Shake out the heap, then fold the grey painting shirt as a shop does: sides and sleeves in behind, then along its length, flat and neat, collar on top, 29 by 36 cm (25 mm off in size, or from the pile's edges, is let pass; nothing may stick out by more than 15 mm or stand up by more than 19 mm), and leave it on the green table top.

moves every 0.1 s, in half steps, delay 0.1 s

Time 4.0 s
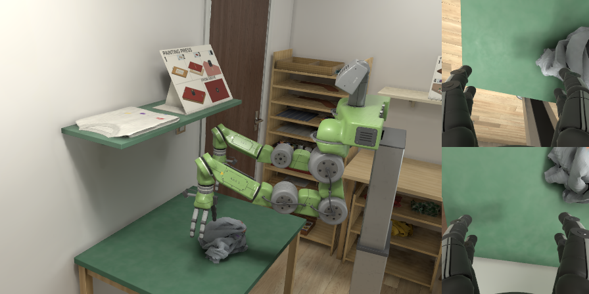C519 R504714735500600500469500405126t518426647i518574647m482574647r482426647e576666710 L491709618500600500531500595126t518574647i518426647m482426647r482574647e564669606

R504500511500496500500 L519500511500496500500 B501515491
R505498509500496500500 L521498509 B501515491
R505498509 L519498508500498500500 B501514492
R505498509500498500500 L516498508500496500500 B500513493
R505498509500498500500 L513498506 B500511494
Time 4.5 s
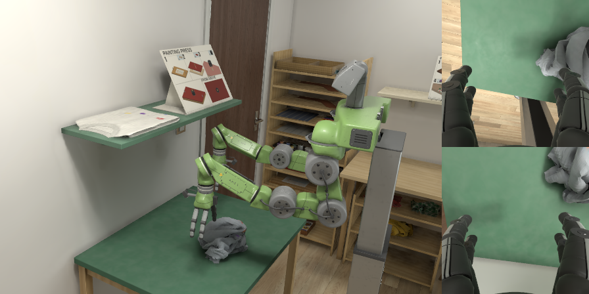C519 R504714734500600500469500405126t518426647i518574647m482574647r482426647e575666707 L491709618500600500531500595126t518574647i518426647m482426647r482574647e562671601

R505500509500498500500 L512498507 B501510494
R505500507500498500500 L512500507500498500500 B501509495
R503500505500498500500 L510500506 B501508496
R503498505500498500500 L510498503 B500506496
L509498502500498500500 B500504497
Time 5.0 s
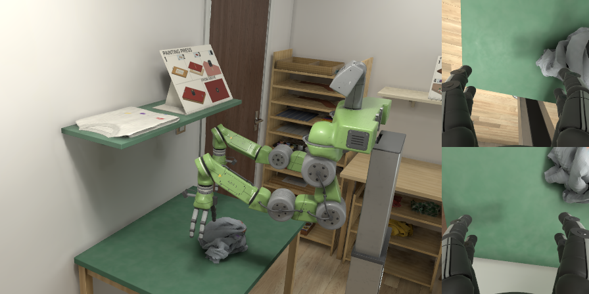C519 R504714735500600500469500405126t518426647i518574647m482574647r482426647e574665704 L490709618500600500532500595126t518574647i518426647m482426647r482574647e561673598

B500503498
L506498502
hold
hold
R507500495500502500500t500502500i500499500m500499500r500501500 L505502504500502500500t500498500i500502500m500502500r500498500
